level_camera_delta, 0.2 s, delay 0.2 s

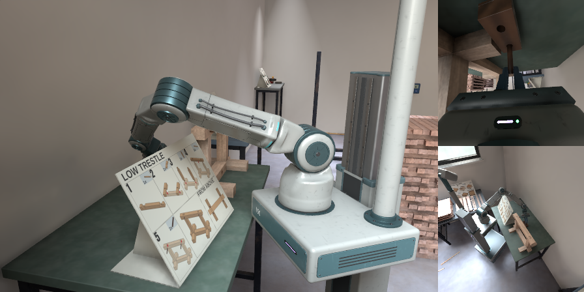R -197 433 1264, 32 68 66, -90 0 44, 11. Base. Camera 526, 0 27 96, 100 0 0

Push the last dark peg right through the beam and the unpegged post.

R500483500500500500489 B500500500
